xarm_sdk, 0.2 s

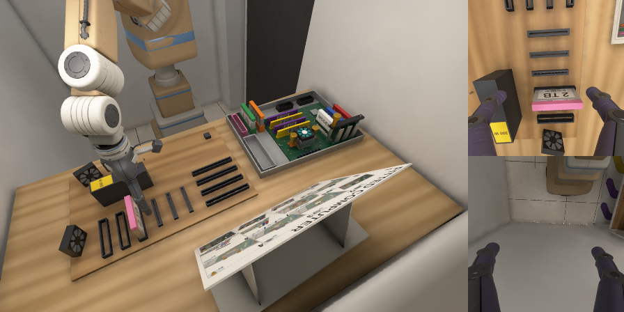R 404 -243 380, 0 0 -100, 0 100 0, 126, tips 0 -74 146, 0 74 147. L 228 720 127, -1 -1 -100, 1 100 -1, 113, tips 0 65 146, 0 -64 146. Base. Camera 139 1097 602, -26 -59 -76, -90 44 -3
right.set_servo_cartesian([404.3, -242.8, 380.2, -180.0, -0.1, 180.0])
right.set_gripper_position(850)
right.move_thumb(0.0, -74.4, 146.1)
right.move_index(0.0, 73.7, 146.7)
left.set_servo_cartesian([227.6, 720.0, 127.0, -179.7, -0.4, 179.7])
left.set_gripper_position(763)
left.move_thumb(0.0, 65.3, 146.2)
left.move_index(0.0, -64.4, 146.4)
base.move(0.0, 0.0, 0.0)

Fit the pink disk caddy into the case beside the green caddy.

right.set_servo_cartesian([404.5, -242.9, 379.9, -179.9, -0.1, 180.0])
left.set_servo_cartesian([266.2, 737.3, 118.1, -180.0, 0.0, 180.0])
left.set_gripper_position(762)
left.move_index(0.0, -64.6, 146.4)
base.move(0.0, -0.1, 0.0)
